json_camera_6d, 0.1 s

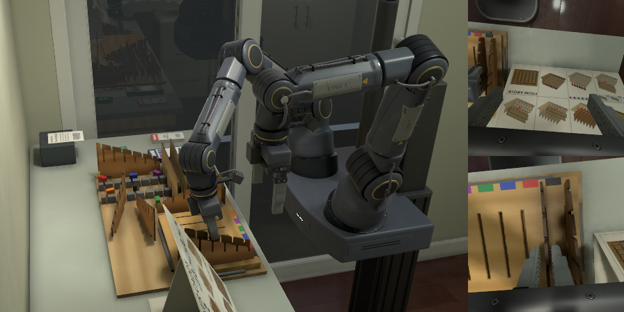R -52 192 1517, 15 84 51, 28 46 -84, 14. L 68 74 1231, -3 88 47, 29 46 -84, 110. Base. Camera 987, 4 -88 -47
{"right": {"position": [-0.052, 0.192, 1.517], "rotation": [0.946, -0.275, 0.170, 0.285, 0.460, -0.841], "gripper": 0.014}, "left": {"position": [0.068, 0.074, 1.231], "rotation": [0.957, -0.107, 0.271, 0.289, 0.461, -0.839], "gripper": 0.110}, "base": [0.000, 0.000, 0.000]}

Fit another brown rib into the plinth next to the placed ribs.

{"right": {"position": [-0.055, 0.157, 1.502], "rotation": [0.934, -0.292, 0.208, 0.326, 0.454, -0.829], "gripper": 0.017}, "left": {"position": [0.068, 0.073, 1.231], "rotation": [0.957, -0.108, 0.270, 0.289, 0.460, -0.839], "gripper": 0.110}, "base": [0.000, 0.000, 0.000]}
